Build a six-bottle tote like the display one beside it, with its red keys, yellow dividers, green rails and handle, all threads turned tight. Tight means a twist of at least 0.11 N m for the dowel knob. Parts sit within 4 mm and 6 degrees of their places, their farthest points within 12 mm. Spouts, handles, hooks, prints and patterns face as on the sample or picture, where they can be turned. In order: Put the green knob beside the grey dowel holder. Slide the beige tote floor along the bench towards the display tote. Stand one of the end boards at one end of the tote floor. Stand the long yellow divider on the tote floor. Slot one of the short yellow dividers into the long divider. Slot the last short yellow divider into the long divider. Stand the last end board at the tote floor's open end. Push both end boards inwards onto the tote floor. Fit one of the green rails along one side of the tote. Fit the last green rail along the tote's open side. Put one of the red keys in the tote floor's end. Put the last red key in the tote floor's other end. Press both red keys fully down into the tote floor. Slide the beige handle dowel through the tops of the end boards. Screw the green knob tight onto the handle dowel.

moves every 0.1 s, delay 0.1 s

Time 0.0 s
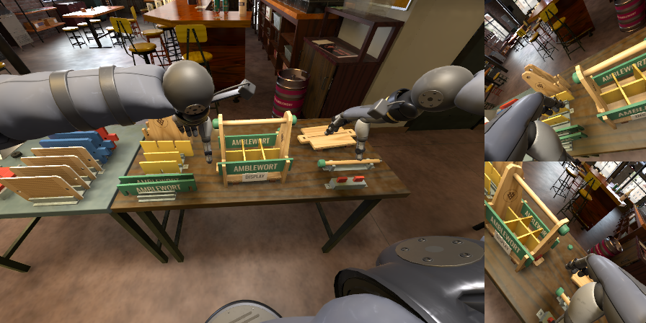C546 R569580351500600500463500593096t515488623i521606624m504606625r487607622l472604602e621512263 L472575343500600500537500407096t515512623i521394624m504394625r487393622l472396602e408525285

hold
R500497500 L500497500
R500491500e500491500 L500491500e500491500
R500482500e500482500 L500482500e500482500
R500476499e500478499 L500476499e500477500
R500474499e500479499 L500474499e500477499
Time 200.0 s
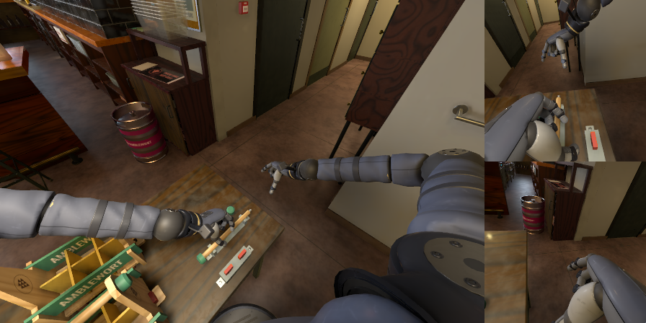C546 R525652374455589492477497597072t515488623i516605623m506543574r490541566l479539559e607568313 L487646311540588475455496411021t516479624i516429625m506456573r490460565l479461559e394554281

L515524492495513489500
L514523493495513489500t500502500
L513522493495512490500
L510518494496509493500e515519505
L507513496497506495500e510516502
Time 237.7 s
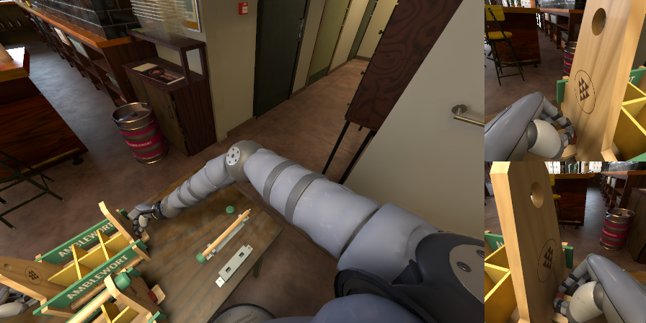C545 R401658323453579460433498574004t516531624i517556627m507543574r490540566l479539560e499569322 L352659275545578543569501427000t517457621i521449625m506456566r490458559l479459554e363559196

R500520496m500500497r500500497 L502517502t499492498r499499498
R499522496i501491496m500500497r500500497l501501497 L502519502i498510496m500499498r500499498l500500498
R497522499t499512496m500500497r500500497 L501521502t499492499i498511496l500500499
R496521501 L501521503t499491498i497512495
R496520503t499515495i499503502m500500497r500500497l500500498 L501520503
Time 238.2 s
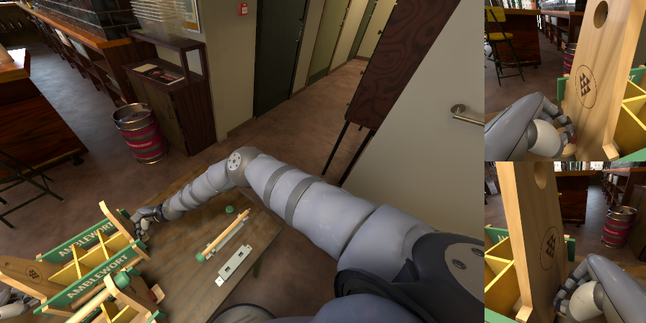C545 R401661322454579458432499573000t518531625i519540619m507543569r490540562l479540555e499573322 L351661275544578544569502428000t517456621i522449625m506455563r490457556l478458551e362561198

R495519502 L500519504i498513495
Rm500500497r500501497l500500498 Lt502490497
hold
Rt496516496m500500497r500501498l500501498 L498517503497501499500
Li500513495
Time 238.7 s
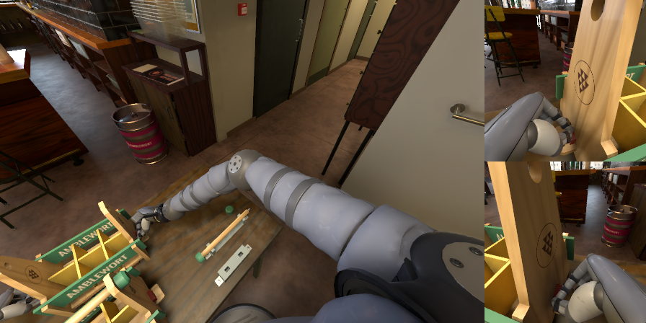C545 R401662323454578458432500573000t521530624i519538618m507543565r490540558l479540553e499575322 L351662276545578544569502427000t514456622i520450625m506455563r490457556l478458551e361561199

Lt503489498
R495516501m500501499r500502499l500501499 L498515504
R496510501 L498505505
R496503502 L497496504
R497496505 L491489500t502492497i498512495
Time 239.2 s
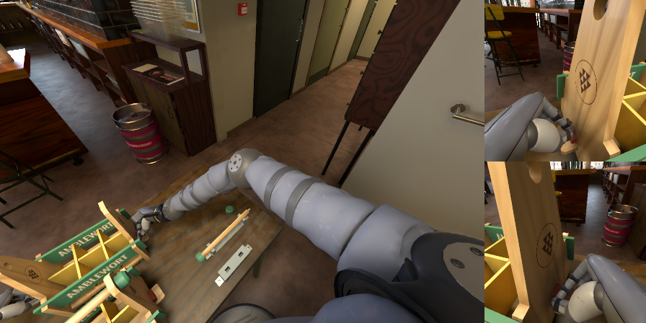C545 R402662322455579458432500573000t520530624i519539619m507544563r490542556l478541551e499574322 L352662275545578543568500427000t514455623i521448626m506455563r490457556l478458551e362561198

R502490505m500501500r499501500 L488485496t502496498i497507497m500501502r500500501l501500501
R507487506i500499500 L493489493t503494498i498509497m500501503r500501503l501501502
R509488506t499503501i499507504m500499511r500498510l501497509 Lt504489496i501515494m500501502r500501502
R506494504t499504500i499505503 L501499500m500500499r499500500l501500500
Rt499505500 Lr500499498l500499499
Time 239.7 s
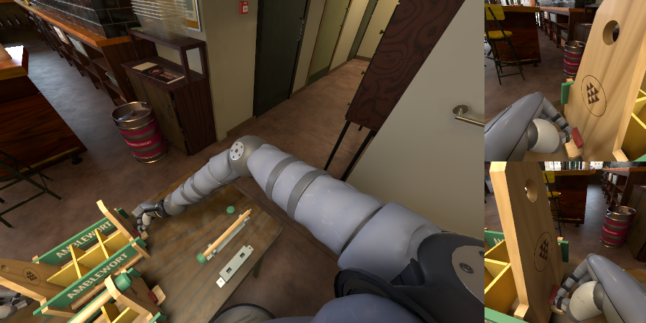C545 R405657324455579459432500573000t516535624i517547623m507544565r490542558l478541552e502567324 L350657272546579542568499427000t511456623i516448626m506456565r490458558l479459553e365557192

Rt500506500 Lt505492498i502511496m500499498l500499498
Rt500505500 Lt504499499i501505498
Rt500502499i500498499 Li501504499m500500502r500501501l500501501
Rt500505498i501494498m500500499r500500498l500501498 Lm500501503r500501503l501501502
Rm500500497r500500497 Lt503498499i501504499m500501504l501501503
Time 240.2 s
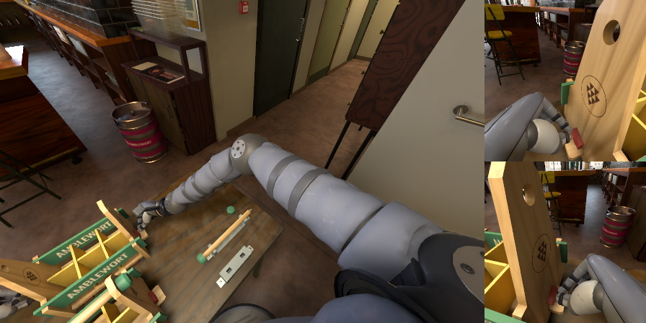C546 R405656324455579459432500573000t515540625i517552626m507543574r490541566l479539560e503566324 L350657272546579542568499427000t512458623i517448626m506455563r490457556l478459551e365557192

Rl501500497 Lr500500502
R498501499500499500500m500500497r500500497l501500497 L501501502500499500500m500500502r500500501
R492501496500497500500m500500497 L503503506500497500500i501503499l500500501
R489502493500496500500r500501498 L505506508500497500500r500501501
R491503494l500501499 L505509506500498500500
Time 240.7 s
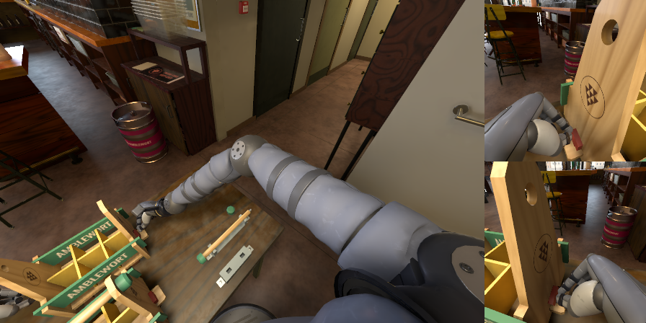C546 R404657323456579458431500572000t515539624i517551625m507543570r490540562l479539556e503568323 L350657274545579543570499428000t512458623i518449626m506456568r490458560l479460554e365558193

R495504497i501496499 L503509504t502498499
R498505499t501504499 L502507502
R499505500 L501505501
R498505502 L501504501i500501500
R497506503t500505498i500498499 L501504501t502495499i501502499
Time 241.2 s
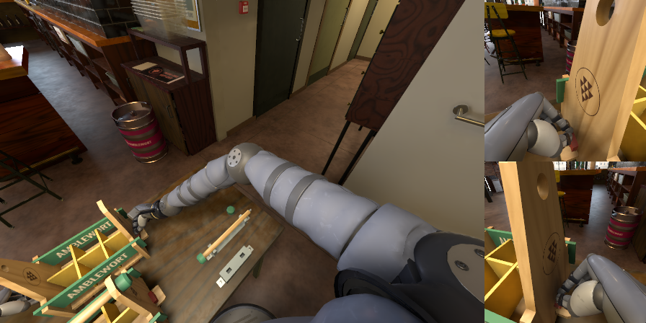C546 R401658322457579457429500571000t515539625i517550625m507543568r490541561l479540555e501571321 L352661276544579544571500430000t512460623i518450625m506456568r490459560l478460555e364560196

R496507504t500505498i500501500l500500501 Lt503487495i503512495
R495506505t500505499i500503501m500500502r500499502l500499502 Lt504478490i504522488m500500499r500499499l500500499
R495506505t500512497i500499500 Lt504478490i501523488m500500497r500499498l500499498
R496506503t501519494i501492496m500500501r500500501 Li500517491r500499497
R498506501t501516495i501495498m500500499r500501499l500501499 Lt508486495m500500497l500499498
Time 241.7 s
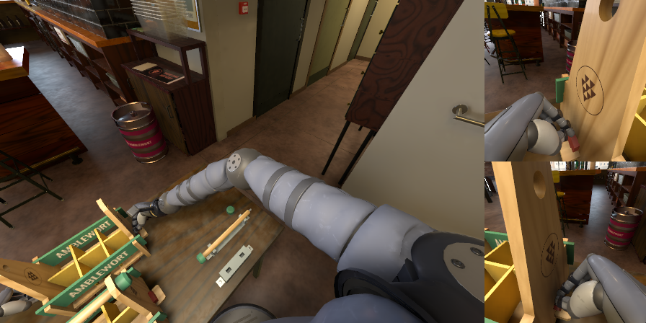C545 R399659324456579457429500571000t515536625i518546624m507543570r490541562l479539556e500574320 L352662276544579544571500430000t509449619i519459621m506456567r490458559l478459554e364561197

Rt502523492i502488494m500500498r500501498 Li503512493m500499498r499499498l500499498
Rt503531487i504480489m500500497r500500497l501501498 Li503513493m500499498r499499498
Rm500500497r499500497l501501498 Lt508486494
Ri504479489m500500497l500501498 Lt507491497i503507497m500499497r500499498l500500498
Rm500500497r500501497l500500498 Lt506500501i502499500r500499498l500499498
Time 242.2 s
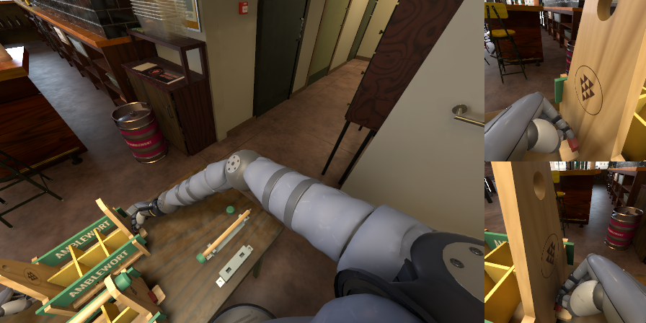C545 R398659324456579457429500571000t515538625i518546624m507543567r490541560l479540555e499574320 L352662276544579544571500430000t509448620i519460621m506454564r490457556l478458551e364561197

Rt503530487l500500498 L498502501t505510504i500490503m500501499r500499500l501500500
Rt500513496i500496498m500501499r500501498 L498502502t505506503i501493502m500502505r500502504l501502504
Rt500508498i500501500m500500503r500500502l500500501 Li500495502r500502505
Rt501513497i501497499m500500505r500499504l501499503 Lt505498500i501501500m500501505l501502504
Rt503531487i504479489m500500502r500500502l500500501 Lt506496499i501504499m500500501r500500501l501500500
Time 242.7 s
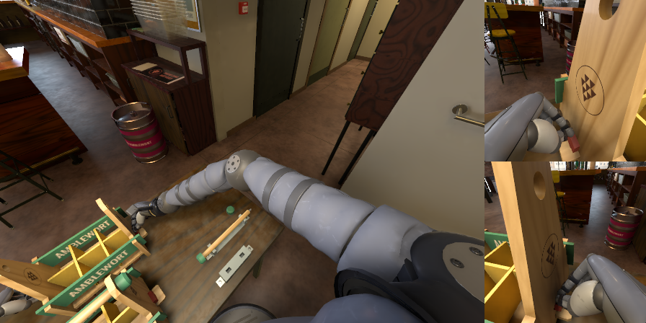C545 R398659324456579457429500571000t515537625i517546624m507544565r490542557l478541552e499574320 L351662276544579544571500430000t509451621i520457622m506456565r490458558l478459553e364561197

Rm500501498r500501499 Li500503499m500500498r500499498
R500503501t502522491i502487494m500500499r500500499 Lt506495498i500504498m500500497l500499498
R501499501t500501497i499508500m500500504r500499503l500500502 Lt506492497i499506497m500500497r500499497l500499498
R502498502501500501500t500482499i498526502m499499507l501497504 Lt506490496i500508496m500499498
R502498501503500503500t501478500i498526502m499500506l501498504 Lt507488495i500510495
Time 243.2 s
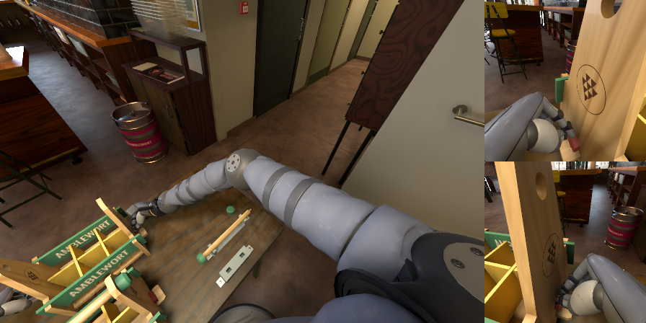C545 R399658324457579457429500570000t514538625i517548624m507544567r490541560l478541554e500573320 L352662276544579544571499430000t510449620i521460621m506456564r490457557l478459552e364561197

R502500498504499505500i498526501m500500502r500500502l501499504 Lt508486494i502513493
R502501497505498506500i499515500m500500502r500500502l500500502 Lt508491497i501507496m500500499l500500499
R503501497505498506500i500505499 Lt506507504i498491504
R503500497505499505500r500500502l500500501 Lt506508504m500502503r500501503l501501503
R503500497505499505500i500499500 Lt508496499i500501500m500501502r500501502l501501502
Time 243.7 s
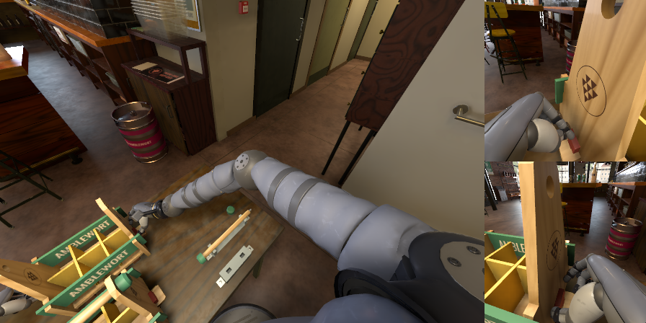C546 R400658324451578462428489569029t515517625i515578625m506543574r490541564l479539559e505577322 L352662276544578544571499430000t509450621i519461621m506454563r490457556l478459551e364561197

R502500498505499506500 Lt509491497i501505498m500500501r500500501l500500501
R502501498505499506500r500499501 Lt507507503i498490504
R502500498505498505500e514517500 Lm500501504r500501503l500501502
R502500498503499504500 Lm500501506r500502505l501501505
R501501499502500503500 Lm500501507r500502506l501501505
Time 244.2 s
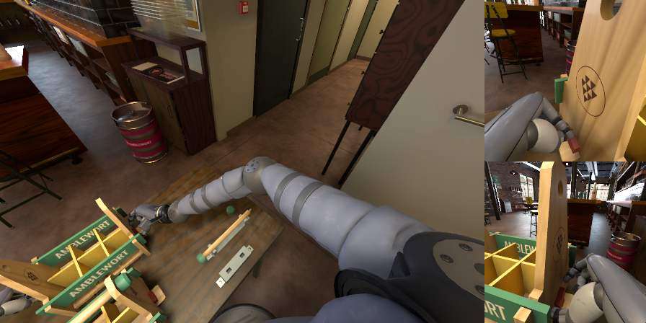C546 R401658322444577468428475565029t515516625i515577625m506543574r490540566l479539560e511584323 L352662276544578544571500429000t508452622i519460622m506455565r490458559l478459553e364561196

R499502500e506512497 Lm500500505l501501504
R499505501e505513495 Lr500500503
R498507501e503514493 Lm500500502l500500502
R497509501 Ll500500501
R497510500500499500500
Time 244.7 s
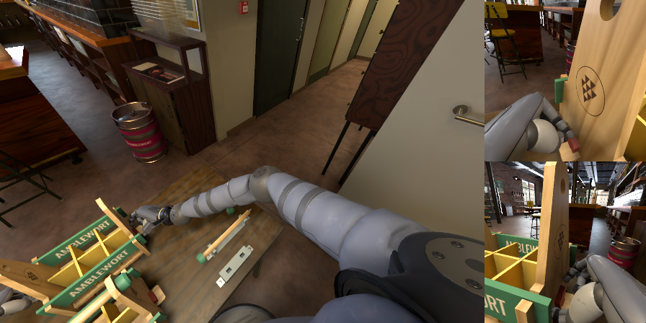C546 R401660323442576469429472565029t515516625i515577625m506543574r490540566l479539560e514590321 L352662276544578544571500429000t507453622i518459622m506456573r490460565l479461559e364561197

R498508502 Lm500500501
R499505501
R499502500
hold
hold
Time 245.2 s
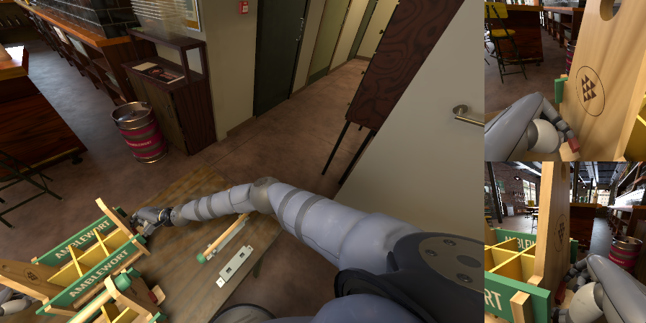C546 R400663323443576469428472564029t515516625i515577625m506543574r490540566l479539560e514596317 L352662276544578544571500429000t507453622i518459622m506456574r490460566l479461559e364561197

Rt500504500i500498500
Rt500506500i500495500
hold
Rt500506500i500495500
Rt500506500i499495500
Rt500506500i499495500
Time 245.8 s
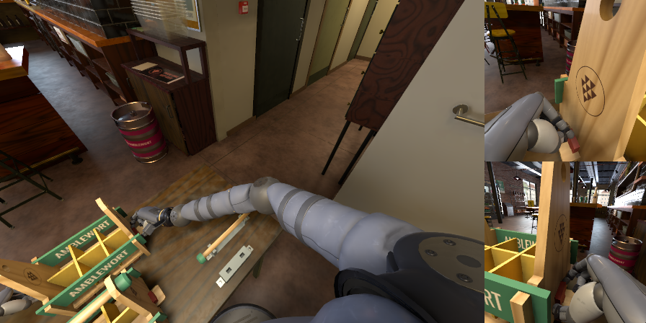C546 R400663323443576469428472564020t515523625i515572626m506543574r490540566l479539560e514596317 L352662276544578544571500429000t507453622i518459622m506456574r490460566l479461559e364561196

Rt500506500i500499500
R500501500t500502499i500498499
Rt502514496i502485496m500500499r500500499l500500499
Rt503528489i504470490m500500497r500500497l501500497
Rt505541481i507458481
Rt505540481m500500497r500500497
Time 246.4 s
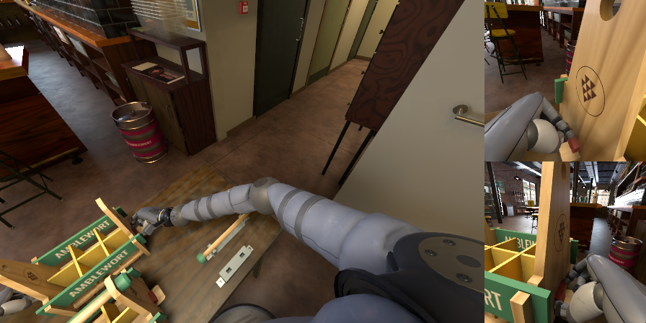C546 R400663323443576469428472564014t515528624i515570625m506543573r490540565l479539559e514596317 L352662276544578544571500429000t507453622i518459622m506456574r490460566l479461559e364561197

Rm500500497r500500497l501500497
Ri507460481m500500497
Rt505538482m500500497r500500497
R499500501499500498500m500500497r500500497l500500498
R498499502497500496500
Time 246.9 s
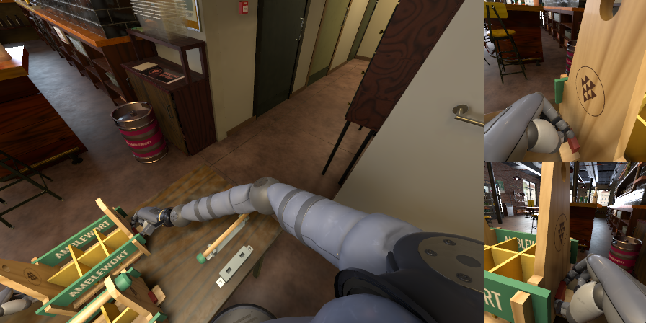C546 R400663323443576469429472564013t515529624i515570625m506543568r491540560l480539555e514596317 L352662276544578544571500429000t507453622i518459622m506456574r490460566l479461559e364561197

R497499503494500494500m500500497r499501498l500501498
R496499504493500492500
R496499504492500491500
R496500504492500491500t505539481m500501498r500501499l500501499
R497500504493500492500
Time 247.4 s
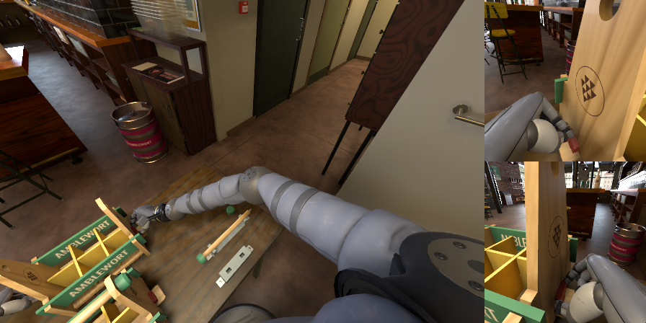C546 R399663324451578461426487566013t515529624i515569625m506543565r490540558l479540552e506586319 L352662276544578544571500430000t507453622i518459622m506456574r490460566l479461559e364561197

R497500503495500493500
R498500503497500495500m500501499r500501499l500501499
hold
hold
R500503500r499502499
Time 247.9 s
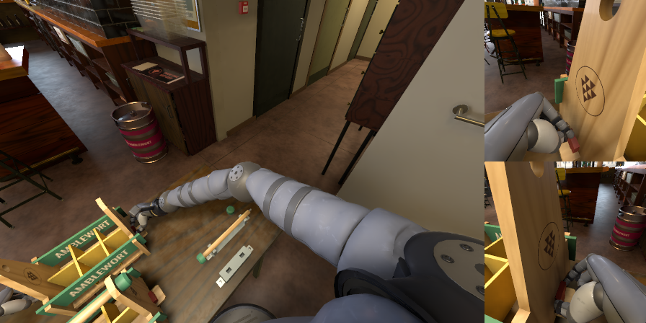C545 R398663325459579454426500567013t515529624i515570625m506545563r490542556l478541551e501581317 L352662276544578544571500430000t507453622i518459622m506456574r490460566l479461559e364561197

R500506499
R500508499
R499510498
R499513497
R499515497e501516492
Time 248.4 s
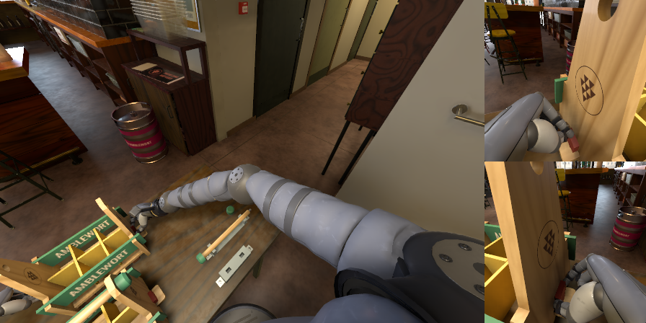C545 R397663325459579455426500567014t516529624i515569625m506545562r490543556l478542551e500583317 L351662276544579544571500430000t507453622i518458622m506456574r490460566l479461559e363561197

R500517497e502518491 L498502501500500500500
R500519496
R498517496
R500515495499500499500
hold
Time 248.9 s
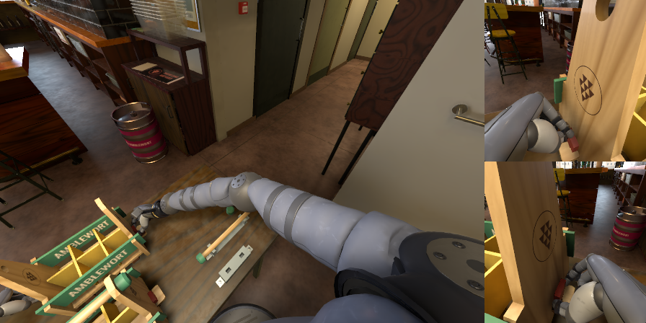C545 R397666325458579455426499567014t518528624i515568624m506545562r490543556l478542551e501588314 L351662276543579544571500430000t507453622i518458623m506456574r490460566l479461559e363561197

R499515495
hold
hold
hold
R499507497500500499500t500521493i503479494
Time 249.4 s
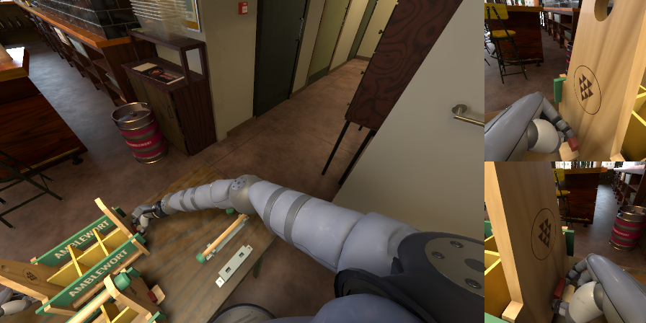C545 R397666326458579455426499567014t519528624i516569624m506545562r490543556l478542551e500589314 L351662276543579544571500430000t507453622i518457623m506456574r490460566l479461559e363561197

R499503499t500501500i500499500e504501501
R499503499t500498500i500501500e503503500
R500502499499500500500t500498500i500503500e502501500
R500496499t500498500i500504500e501495504
R500490500500500500500t500498500e502489508
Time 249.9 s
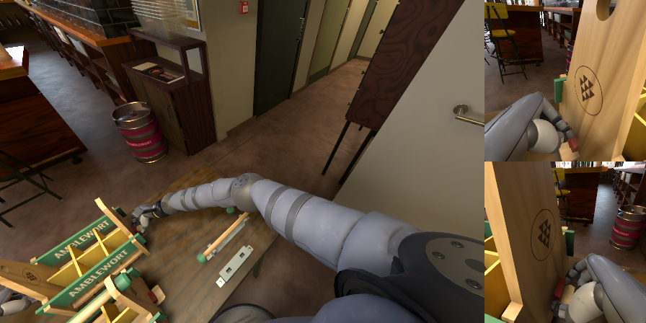C546 R398666325458578454426500567018t519525624i516572625m506545562r490543556l478542551e502588314 L352662276544578544571500430000t507454622i518458622m506456574r490460566l479461559e364560196

R500486502t501498500
R501486502500499499500i500498500
R500486502t499496500m500499505r500498504l500499504
R500488502t497497500i499499500m500498507r500499503l500499503
R501493501m500499508r500498507l501498506
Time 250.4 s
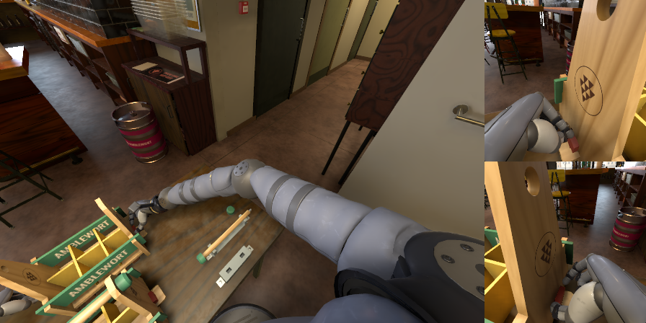C546 R398659326459579454425500567021t519522624i516572625m506544565r490542558l478541553e503581319 L352662276544578544571500430000t507454622i518458622m506456574r490460566l479461559e364561196

Rm500500506r500499504l500500503
R500500500t498500500i500501500m500500505r500500504l500500503
Rt499500500m500500502r500500502l500500502
Rt499504500i500497500m500500502r500499503l501499503
Rt500512500i501489500
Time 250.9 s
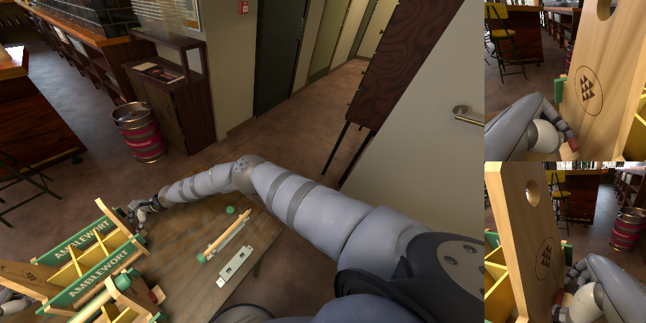C546 R398658326459579454425500567023t515520624i515573625m506543573r490541564l478540558e503579320 L352662276544578544571500430000t507454622i518458622m506456574r490460566l479461559e364561196

hold
Rt500511500i501489500r500500501e502505500
Rt500503499i500497499
R499501501t501516494i502484494m500500498r500500498l500500498
R499502501t500503500i500497500m500500501r501500500l501500500
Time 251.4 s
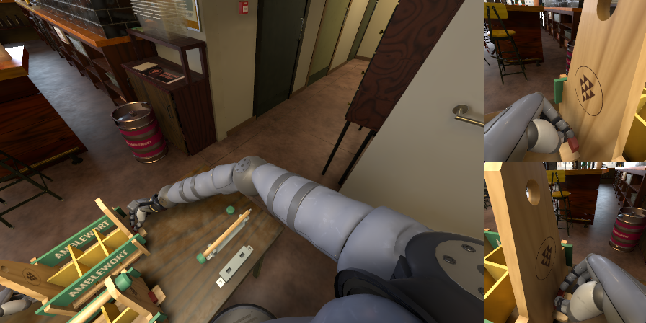C546 R398658326459579454425500567003t515534624i516560624m506544574r490540566l479539560e504580320 L352662276544578544571500430000t507454622i518458622m506456574r490460566l479461559e364561196

R499503500t499499501i499502502m500500501
R500503501t499496503i499505503r500500501l500500501e503508498
R500504501t501504499i501496499m500500499e503510497
R500505501t503521492i504479491m500500497r499500498l500500498e502509497
R499504498t501505499i501495499m500500499r499500500l501500500e500506497
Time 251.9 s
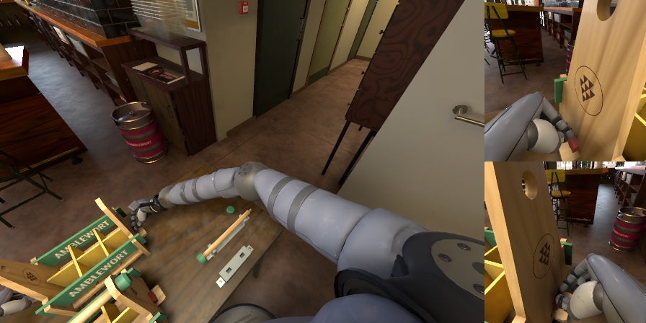C546 R398659326459579454425500567000t515539623i517555624m506544574r490540566l478539559e504583319 L352662276544578544571500430000t507454622i518458622m506456574r490460566l479461559e364561197

R497503497t501512496i501490496m500500498r500501498l501500498e499505496
R497503496t500504499i499497499m500500497r500500497l501500497e499506496
R498506497t499494502i499504502m500500502r500500501l500500501
R499509497t499492502i499505502m500500502r500500502l500500502 L500502501
R500512497t498491502r500500502l500500502
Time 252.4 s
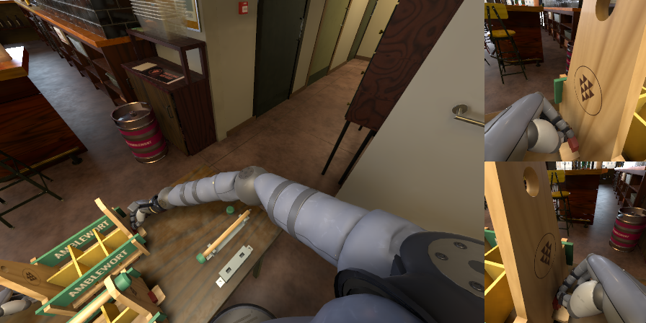C545 R397659326459579454426500567000t516542623i517554624m506543572r490540564l479539558e504586318 L351662276544579544571500430000t507453622i518458622m506456574r490460566l479461559e364561197

R500515496t498491502m500500501r500500501l500500501
R501517496t498490503i499506502e500516490
R501520495i498507502e500518489
R501523495t497489503e499518487
R500522492t494490503i498507502
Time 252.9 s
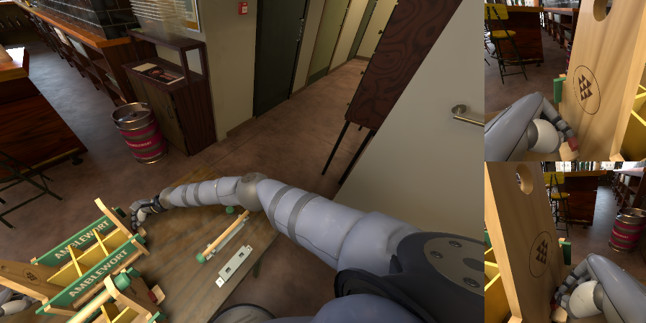C545 R397660328457578455426499567000t520540623i517553625m506543574r490540566l478539560e504590316 L351662276543579544571500430000t507453622i518457623m506456574r490460566l479461559e363561197

Rt491489503i498508502
Rt489489503i500500499
Rt488488502i501497499
Rt487488502
R496515491t486487502
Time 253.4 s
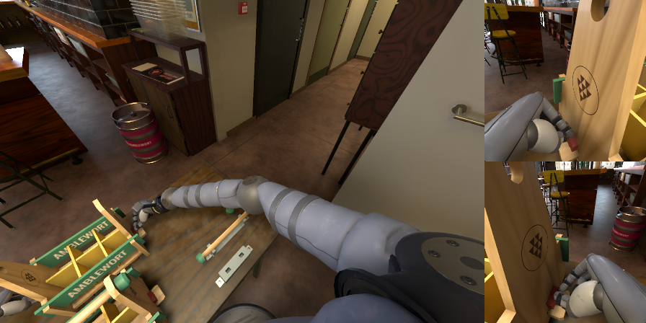C545 R398662328458578454426499567000t520539624i516558625m506543574r490540566l478539560e505592315 L351662276543579544571500430000t507453622i518457623m506456574r490460566l479461559e363561197

Rt486487502
Rt485487502
R497514492t485487502
R498508494t484486501
R499501497t484486501e503499503
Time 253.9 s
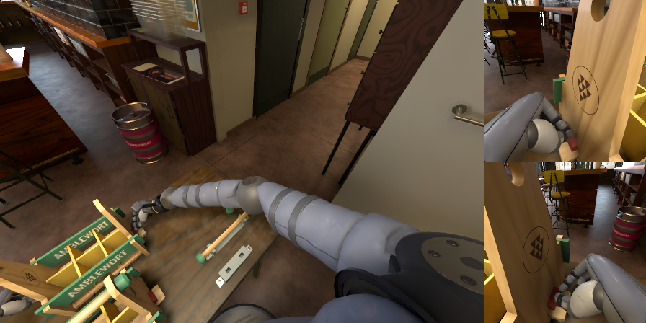C545 R397662327458578454426500567000t517538624i516557625m506543574r490540566l478539560e505592315 L351662276543579544571500430000t507453622i518457623m506456574r490460566l479461559e363561197

R497493500t494494500e503497505
R496487499t508507500e501494505
R496492497t511510499e499497501
R496498496e498501498 L500502501
R497501498t504504499
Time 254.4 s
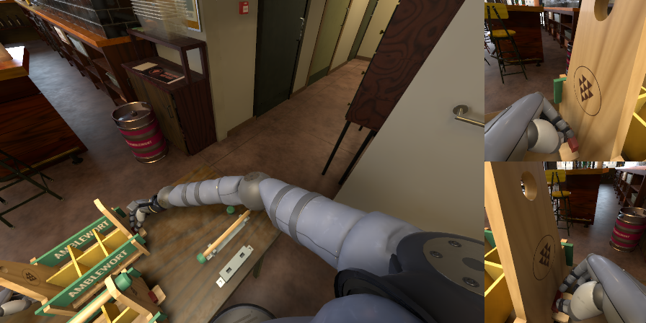C545 R397659326459579454425500566001t513534625i516557625m506543574r490540566l478539560e507590317 L352662276544579544571500430000t507454622i518458622m506456574r490460566l479461559e364561197

R499501500
R499501500t501501500
hold
hold
R502501498
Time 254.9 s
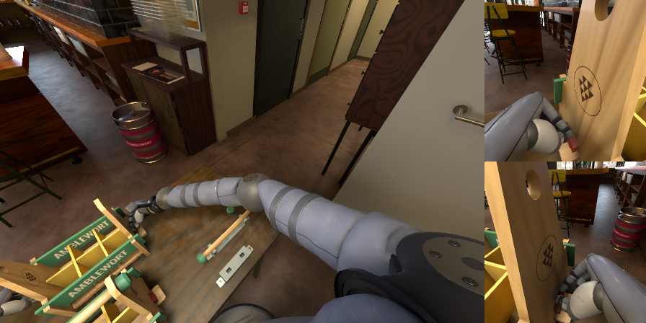C545 R396659325459579454425500567000t515536624i516557625m506543574r490540566l478539560e506590316 L352662276544579544571500430000t507454622i518458622m506456574r490460566l479461559e364561197

R503503497
R502505498e503507497
R500507499i499500500e501511493
R499509499
R500512498
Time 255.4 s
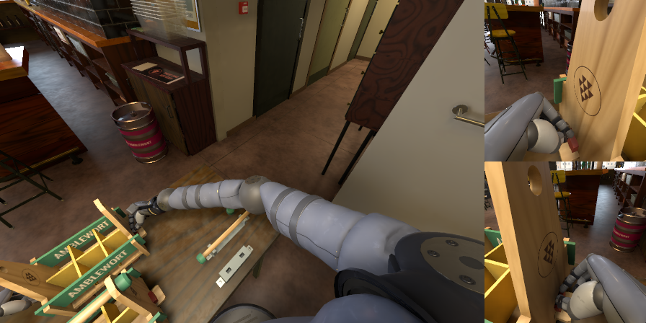C545 R397660325458579454426499567000t515537624i516555625m506543574r490540566l478539560e507592316 L351662276544579544571500430000t507454622i518458622m506456574r490460566l479461559e364561197

R501514497 L500502501
R501517496i499504501
R501520496i499504502
R502522495t499500500i499504501
Ri499504501
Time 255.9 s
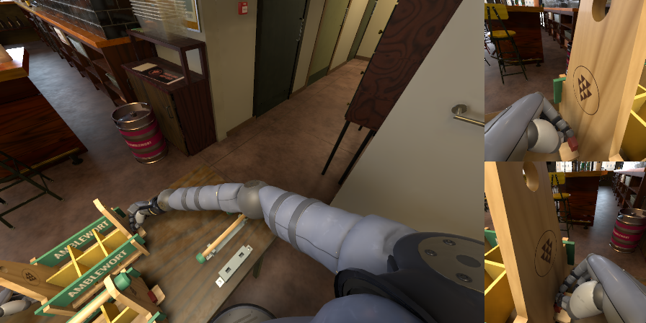C545 R396661326457578455426498567000t517540623i516557626m506543574r490540566l478539560e505594314 L351662276543579544571500430000t507453622i518457623m506456574r490460566l479461559e363561197

R501519494t496495502i499501500
Rt496493502
Rt497496501i500496499
Rt498501500i501490497m500500498r500500498l501500498
Rt498503499i501488496m500500497r500500497
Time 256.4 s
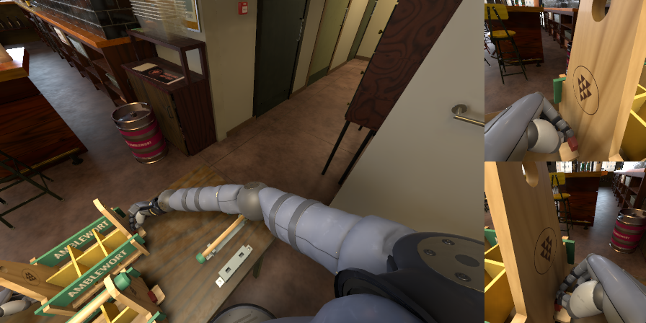C545 R396661326457578455426498567000t518542622i516559626m506543574r490540566l478539560e505595313 L351662276543579544571500430000t507453622i518456623m506456574r490460566l479461559e363561197

Rt498504499m500500497l501500497
Rm500500497r500500497l501500497
R503517493m500500497r500500497
R504517492
R505517491i501492497m500500497r500500497l500500498
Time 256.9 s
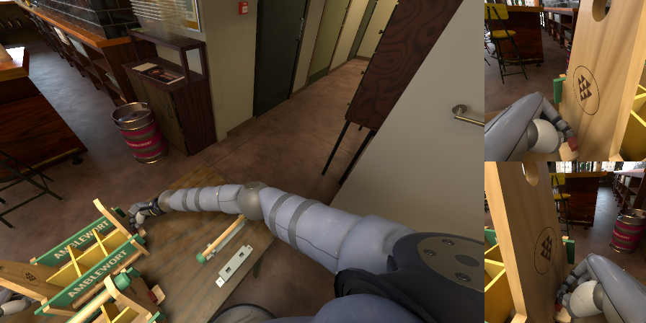C545 R396661326457578455426498567000t518544622i516556625m506544569r490540561l479539555e506595313 L351662276543579544571500430000t507453622i518457623m506456574r490460566l479461559e363561197

R505517491t498501500m500500497l500500498
Rt498500500i501493498m500500497r500501497l500501498
Rm500500497l500501498
Rt498500500m500500497r500501498
Rm500501498r500501499l500501499
hold
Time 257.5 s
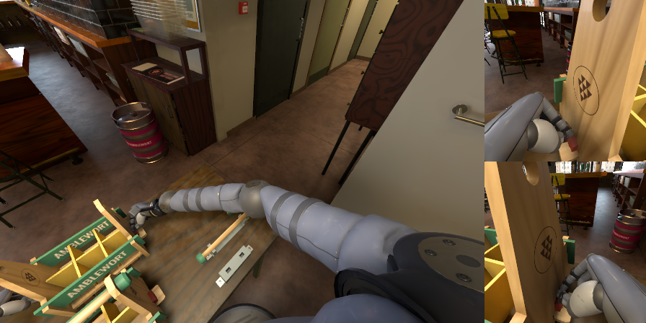C545 R396661325456578455426497567000t518544622i517556625m507544564r490541557l479540552e507595314 L351662276543579544571500430000t507453622i518457623m506456574r490460566l479461559e363561197

Rt497499500i500494498r499502499l500501499
R503515493t497498501i500496499m500500501r499501500l500501500
R502507496r500501501l500500501e501504497
R501499499499500497500t498499500i501494498e503502501
R501496499499501498500t498499500i500494498e505500504
R503494497t498498501i500496499m500500501
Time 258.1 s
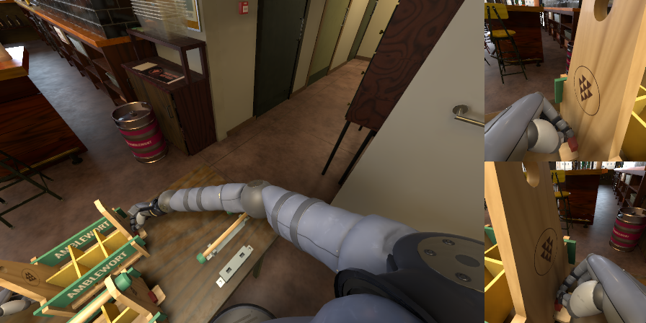C546 R398661324458579455426500567000t517542622i517554625m507545564r490542558l478541552e508595314 L352662276544579544571500430000t507454622i518457623m506456574r490460566l479461559e364560196

R503497497t498495502i499503501m500499510r500498508l501498507
R502502498
R502506497
R502507497
R502509497i500501500
